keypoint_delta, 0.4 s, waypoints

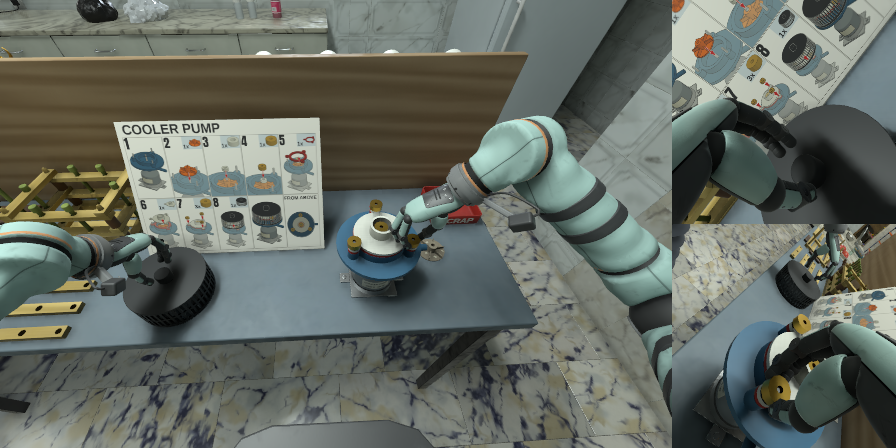R 138 375 287, 0 100 0, -100 0 3, 13, tips 4 27 102, 22 50 104, 9 55 105. L -341 452 275, 1 100 0, -12 0 -99, 36, tips 13 -15 105, 20 -63 106, 5 -63 105. Base. Head -2 41. Camera 551, 0 76 65, 100 -1 0

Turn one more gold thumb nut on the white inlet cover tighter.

R500499502486501495512500505t518521492i496493497m496485493 L500500500t500500500i500500500m500499500 B500500500
